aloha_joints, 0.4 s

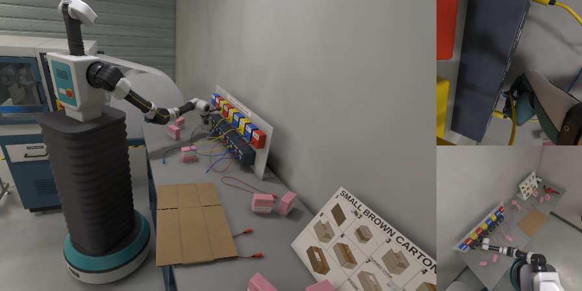R joints 39 17 59 19 -73 140, 653 -389 69, 81 32 -48, -35 -40 -85, 0, tips 18 37 105, 19 57 107, 7 44 64, -10 41 58, -20 39 54. Torso joints 435. Base. Camera -752 -1154 764, 79 39 -47, 48 -87 9
[0.681, 0.301, 1.023, 0.327, -1.272, 2.435, 0.00, 0.018, 0.037, 0.105, 0.019, 0.057, 0.107, 0.007, 0.044, 0.064, -0.010, 0.041, 0.058, -0.020, 0.039, 0.054, 0.435, 0.000, 0.000, 0.000]

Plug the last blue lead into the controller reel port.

[0.726, 0.308, 0.955, 0.332, -1.253, 2.413, 0.00, 0.022, 0.060, 0.090, 0.025, 0.033, 0.088, 0.007, 0.044, 0.064, -0.010, 0.041, 0.057, -0.020, 0.039, 0.054, 0.435, 0.000, 0.000, 0.000]
